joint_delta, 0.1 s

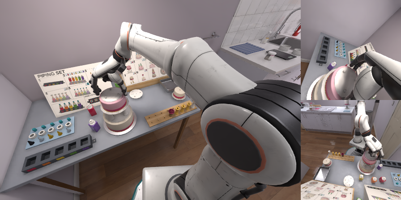R joints -26 -1 97 12 74 -87, 470 334 1068, 4 0 -100, 14 99 1, 121, tips 21 -5 177, 34 137 178, 9 138 178, -14 56 92, -31 56 83. Torso joints 392. Base. Camera 22 154 1459, 70 -3 -72, -5 -100 0

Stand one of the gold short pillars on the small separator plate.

R502498478485525506500t500500500i500499500m500500500r500501501l501500500 B500500500
